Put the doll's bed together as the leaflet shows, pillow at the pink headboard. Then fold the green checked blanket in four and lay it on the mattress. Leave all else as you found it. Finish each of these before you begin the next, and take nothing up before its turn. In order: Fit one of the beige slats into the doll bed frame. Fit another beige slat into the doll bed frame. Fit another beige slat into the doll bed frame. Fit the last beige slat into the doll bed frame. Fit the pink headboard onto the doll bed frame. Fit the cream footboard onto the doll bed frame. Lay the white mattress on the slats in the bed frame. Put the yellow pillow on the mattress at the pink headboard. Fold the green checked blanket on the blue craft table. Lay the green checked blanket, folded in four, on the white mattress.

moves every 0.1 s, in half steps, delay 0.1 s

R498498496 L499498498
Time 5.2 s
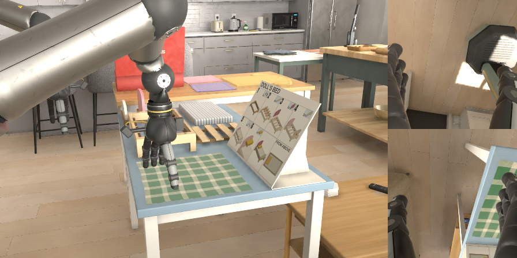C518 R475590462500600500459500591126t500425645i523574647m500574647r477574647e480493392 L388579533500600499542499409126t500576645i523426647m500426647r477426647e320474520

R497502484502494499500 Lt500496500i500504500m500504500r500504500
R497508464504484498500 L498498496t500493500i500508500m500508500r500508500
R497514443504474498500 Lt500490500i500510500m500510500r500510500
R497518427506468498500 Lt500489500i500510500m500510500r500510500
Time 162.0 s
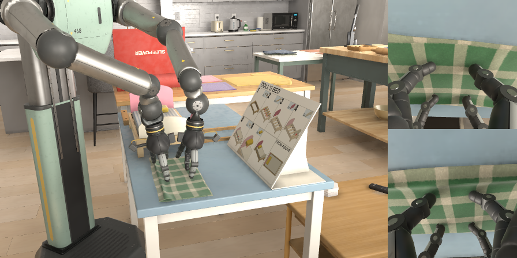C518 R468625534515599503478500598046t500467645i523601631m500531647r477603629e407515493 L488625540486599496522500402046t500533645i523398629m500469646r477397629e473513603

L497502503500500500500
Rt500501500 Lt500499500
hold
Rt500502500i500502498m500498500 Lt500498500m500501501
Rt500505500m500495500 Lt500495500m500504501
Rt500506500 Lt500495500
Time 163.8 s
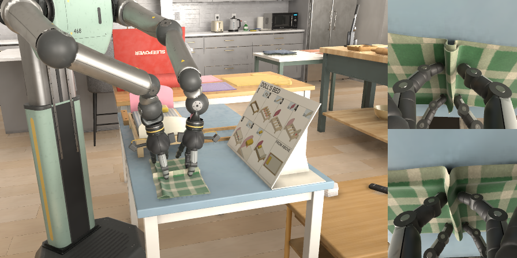C518 R468625534515599503478500598011t500486645i523600631m500514647r477603629e407515493 L488625540486599496522500402016t500515645i523398629m500481647r477397629e473513602

Rt500506500m500495500 Lt500495500m500505500
Rt500506500m500494500 Lt500495500m500505500
Rt500506500m500494500 Lt500494500m500505500
Rt500503499m500496499 Lt500494500m500501500
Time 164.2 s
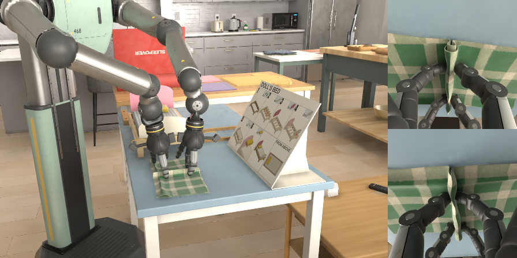C518 R468625534515599503478500598002t500491646i523600631m500511648r477603629e407515493 L488625540486599496522500402009t500511646i523398629m500484647r477397629e473513602

Rt500514493i500501499m500480490r500498502 Lt500493497i500501501m500510496
Rt500524487i500498502m500466480r500495504 Lt500483491i500504503m500526488r500503503
Rt500530482i500495504m500458471r500494505 Lt500475485i500506505m500538478r500506505
Rt500529482i500493505r500494505 Lt500475484i500506505m500537477r500508506
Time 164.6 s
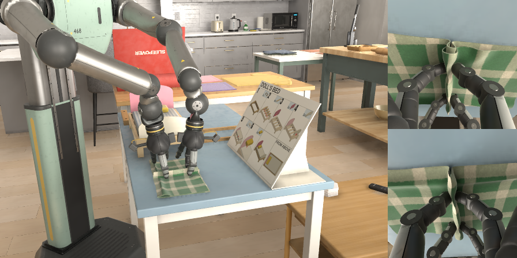C518 R468625534515599503478500598001t500492646i523599632m500510647r477601631e407515493 L488625540486599496522500402001t500507645i523399630m500488645r477398630e473513602

Ri500493505r500494505 Li500506505r500506505
Ri500493505r500494505 Li500506505r500506505
Ri500493504r500493505 Li500507504r500507505
Ri500494504 Li500507504r500505504
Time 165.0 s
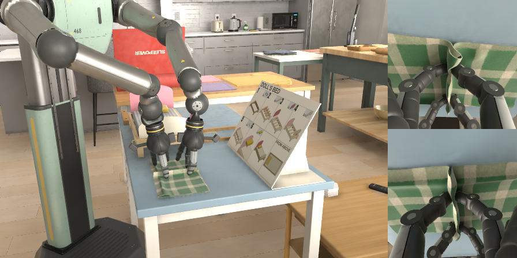C518 R468625534515599503478500598000t500492646i523591638m500510647r477594637e407515493 L488625540486599496522499402000t500507644i523406636m500489645r477406636e473513602

Ri500495503 Li500507504r500503502
Ri500495503r500498501 Li500507504r500503502
Ri500497501r500497501 Li500507504
R498500501i500498501r500497502 L498500505i500506503
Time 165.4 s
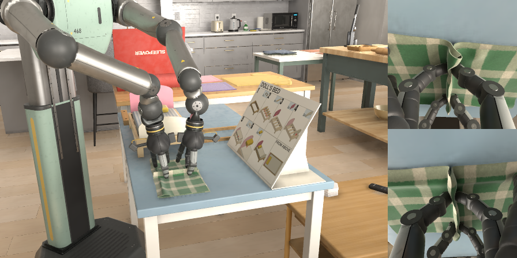C518 R468625534515599503478500598000t500492646i523584642m500510647r477589640e407515493 L488625540486599496522499402000t500507644i523415641m500489645r477411640e473513602

R498496501i500498501r500496502 L498496505i500506503
R498492501i500497501r500495502 L500492504
R498484501r500498501 L500484504
R497476503i500498501r500497502 L500476504
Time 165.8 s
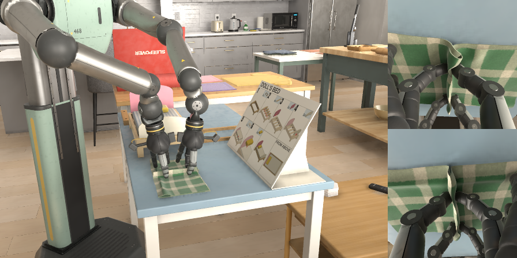C518 R468624534515599503478500598000t500492646i523581644m500510647r477583643e407515493 L488624540485599497522500402000t500507644i523421644m500489645r477413641e473513603

R499472503i500498501r500496502 L500470504
R498470501r500498501 L500470504
R498478501 L500478504
Rr500499500 L498490505
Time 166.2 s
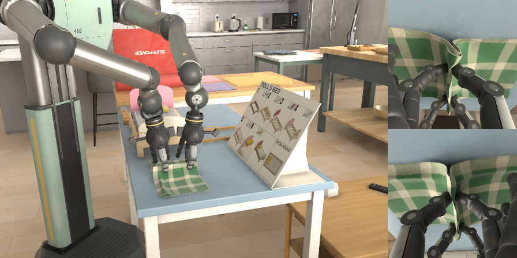C518 R468618534515599503478500598000t500492646i523578645m500510647r477580645e406512491 L488618540486599496522500402000t500507644i523422645m500489645r477413641e477508605

Rr500499500
hold
R497496503r500499500 L499496503
R497476503 L499476503
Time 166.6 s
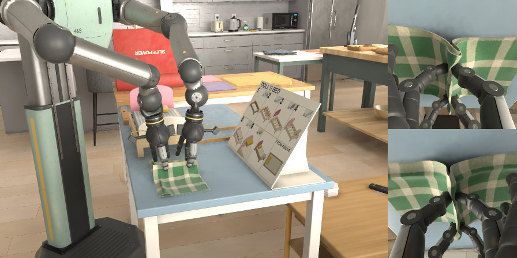C518 R468618534515599503478500598000t500492646i523578645m500510647r477579645e406512491 L488618540486599497522500402000t500507644i523422645m500489645r477413641e477507605

R498448501 L499446503
R498426501 L500424504
R499416503e502450488 L500414504
R497410503 L500410504
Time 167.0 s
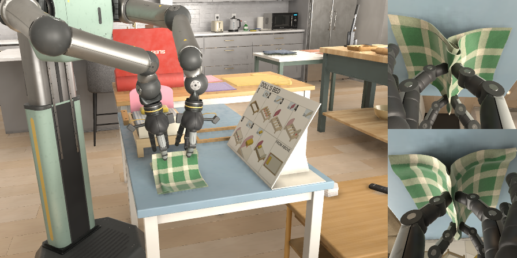C518 R468603534515599503478500598000t500492646i523578645m500510647r477578645e405504488 L488604540486599496522499402000t500507644i523422645m500489645r477413641e482498609

R498410505 L499408507
R494416516 L495414518
R491420530e513452505 L491418530
R489424544 L488422547
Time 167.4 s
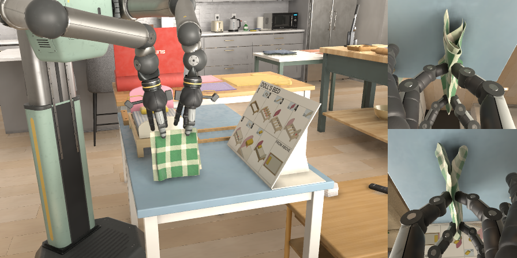C518 R467585537515599503478500598000t500492646i523578645m500510647r477578645e406493487 L487585543486599496522499402000t500507644i523422645m500489645r477413641e487485615

R485432557 L486430558
R483434562e533414531 L484434564
R482436560499498503500e530388535 L481434563501498502500
R482434560e524412535 L482432564
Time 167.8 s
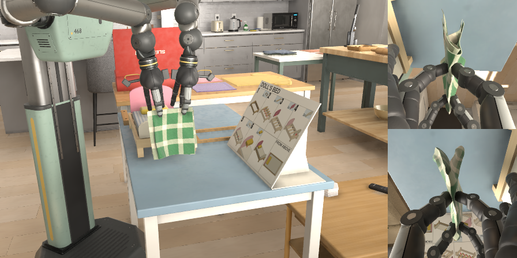C518 R465572548515599503478500598000t500492646i523578645m500510647r477578645e410483491 L484572554486599496522499403000t500507644i523422645m500489645r477413641e492478626

R481438561e519430538 L483434562e510446559
R482436560e516438537 L482434560e505438557
R482436560e514442537 L481434561e504450559
R481442563500498500500e512436543 L482440564e497448563
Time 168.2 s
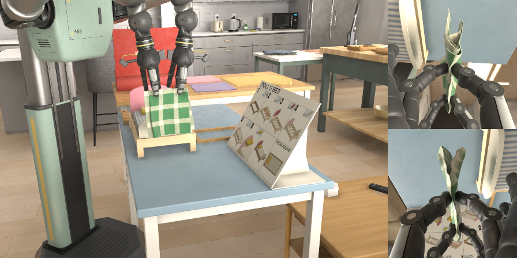C518 R461556563514599503477500597000t500492646i523578645m500510647r477578645e415462501 L480556569486599496523499403000t500507644i523422645m500489645r477413641e495465643

R480446570e514444548 L481446572e495448568
R476460580e526466554 L478460584e498468580
R475478594e539482564 L474476596e500488591
R475492598e545490572 L474490601e499500594
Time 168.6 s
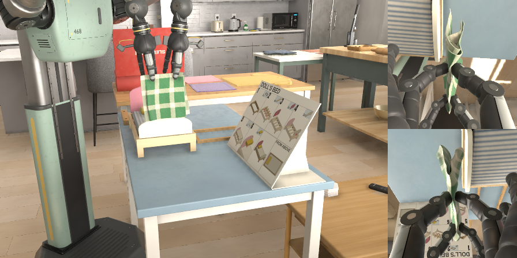C518 R456548580515599503477500597000t500492646i523578645m500510647r477578645e421453514 L476548586486599496523499403000t500507644i523422645m500489645r477413641e494457661

R475500598e543496575 L475500598e498506590
R479518577e538510562 L480518579e500516570
R484540548e534526542 L485540550e504526540
R489556524e529536527 L490556526e509534516
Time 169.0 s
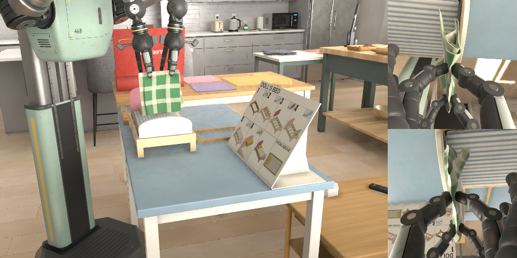C518 R452552598514599503477501597000t500492646i523578645m500510647r477578645e430454528 L472552604486599496523499403000t500507644i523422645m500489645r477413641e494460676

R494562511e525540517 L493562514e512536503
R495560513e523540518 L494560516e511534504
R491556519 L493556523500498500500e507532510
R489548529 L489546531
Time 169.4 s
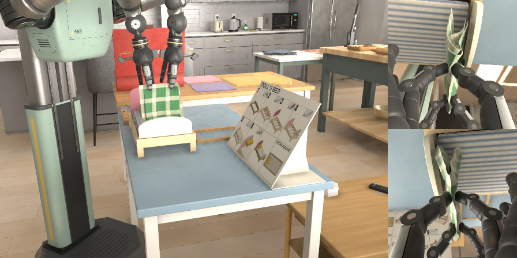C518 R452565601514599503477500597000t500492646i523578645m500510647r477578645e435462534 L471565607485599497523500403000t500507644i523422645m500489645r477413641e496468677

R487538536 L488536538e502534530
R486536539504500500500e520544526 L489534540502500499500e500536530
R486540539507500501500e517552519 L487538541504500500500e500530520
R487544536507500501500 L488542538507500501500
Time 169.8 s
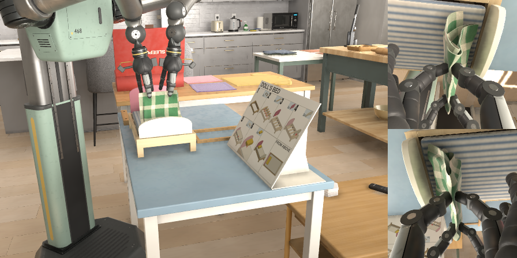C518 R449572609514599505477499597000t500492646i523578645m500510647r477578645e438468540 L469573615485599497524501403000t500507644i523422645m500489645r477413641e496473682

R487544536507500501500 L490542537507500501500
R488544538509500500500 L489542540507500501500
R488544538509498500500 L489542540509500500500
R487546536507498501500 L488544538509500500500
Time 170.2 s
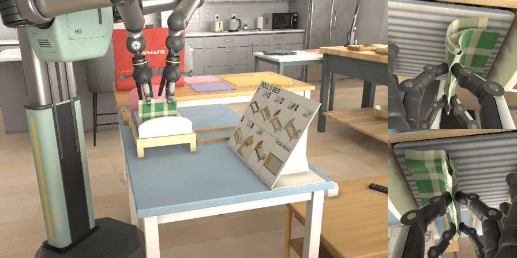C518 R447583619512599511477493597000t500492646i523578645m500510647r477578645e442480546 L467584625484599503524507403000t500507644i523422645m500489645r477413641e497480685

R488544533509500500500 L489542535509500500500
R489544531512500502500 L490542533510500502500
R490542526512500502500 L491540530510500502500
R491542524512500502500e497566488 L491538526510500502500
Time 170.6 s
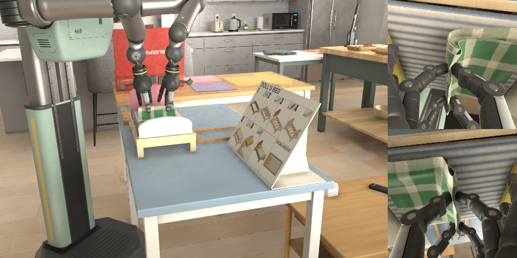C518 R445593626511598517477485596000t500492646i523578645m500510647r477578645e443489548 L465593632482598510523514404000t500507644i523422645m500489645r477413641e497486685

R493540523510500502500e495570485 L493538525512500502500
R493528514507500501500e496542491 L495526518
Re498514494 L496508506
hold
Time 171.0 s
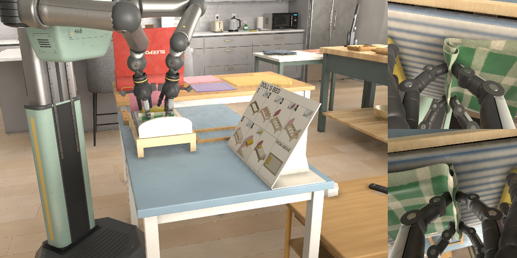C518 R445599630510597522477480595000t500492646i523578645m500510647r477578645e442498547 L464599636481597515523519405000t500506644i523422645m500489645r477413641e498489683

hold
R497502499 L498498501503500501500
R498502501503500501500t500521487i500503498m500466479r500504499 L499498503t500482489i500496498m500529483r500498498
R496502502t500500496i500514492m500491493r500514493 L497498503t500503497i500487493m500507495r500493495
